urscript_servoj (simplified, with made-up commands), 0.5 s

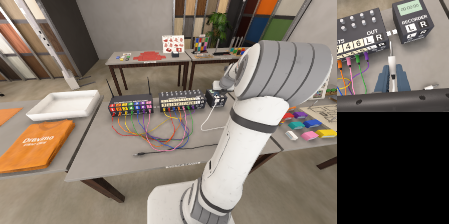R joints 29 12 105 15 34 -28, 580 -254 1081, 50 -11 -86, -21 -98 0, 13. Torso joints 454. Base. Camera 6 139 1491, 73 -10 -68, -13 -99 0
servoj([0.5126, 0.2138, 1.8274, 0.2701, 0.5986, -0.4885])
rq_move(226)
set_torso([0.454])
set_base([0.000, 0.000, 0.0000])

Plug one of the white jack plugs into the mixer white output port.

servoj([0.4227, 0.4021, 1.8622, 0.2637, 0.5517, -0.5849])
rq_move(254)
